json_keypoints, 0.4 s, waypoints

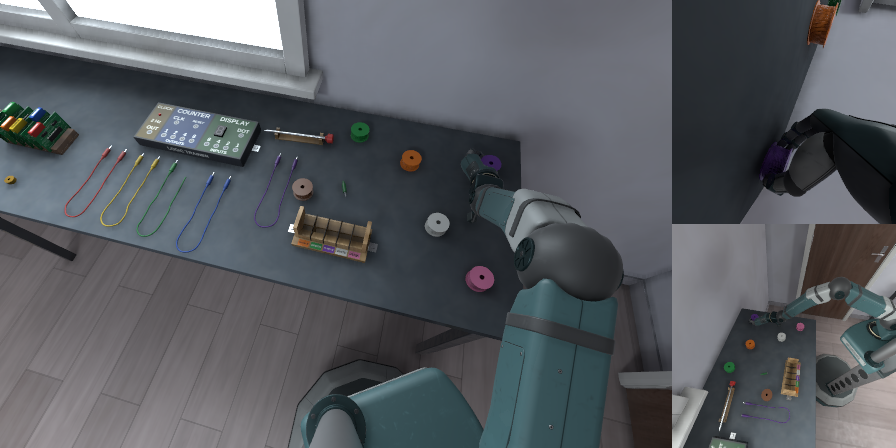R 538 616 23, 84 20 -50, -23 97 0, 40, tips 15 17 124, 21 72 126, 5 73 126. Base. Head 72 63. Camera -40 234 735, 14 43 -89, 95 -32 0
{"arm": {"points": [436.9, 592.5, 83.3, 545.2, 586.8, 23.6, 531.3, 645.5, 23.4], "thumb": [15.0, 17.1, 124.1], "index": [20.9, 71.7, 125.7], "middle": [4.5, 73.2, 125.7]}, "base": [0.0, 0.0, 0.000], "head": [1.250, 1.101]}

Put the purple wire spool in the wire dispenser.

{"arm": {"points": [401.4, 584.8, 124.3, 499.8, 588.5, 52.1, 491.0, 632.9, 56.7], "thumb": [16.2, 29.0, 122.4], "index": [21.0, 64.7, 124.2], "middle": [4.4, 68.1, 124.5]}, "head": [1.249, 1.101]}
